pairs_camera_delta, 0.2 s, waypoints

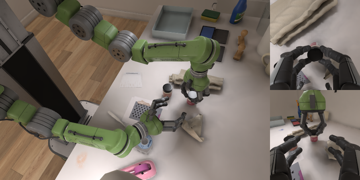R 150 76 735, 81 -40 44, 59 62 -52, 75, tips 18 -46 147, 18 45 147, -18 45 146, -18 -45 146. L 241 21 787, 12 57 82, 63 59 -50, 20, tips 19 18 145, 18 -18 145, -18 -16 145, -18 17 145. Camera 736, -12 -57 -81

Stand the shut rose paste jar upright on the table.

R: position x=+0 y=+0 z=+0 thumb thumb_x=+0 thumb_y=+0 thumb_z=+0 index index_x=+0 index_y=+1 index_z=+0 middle middle_x=+0 middle_y=+0 middle_z=+0 ring ring_x=+0 ring_y=+0 ring_z=+0 | L: position x=+0 y=+0 z=+0 grip=-15 thumb thumb_x=-2 thumb_y=-23 thumb_z=-11 index index_x=+4 index_y=+34 index_z=-20 middle middle_x=+5 middle_y=+29 middle_z=-16 ring ring_x=+5 ring_y=-31 ring_z=-16
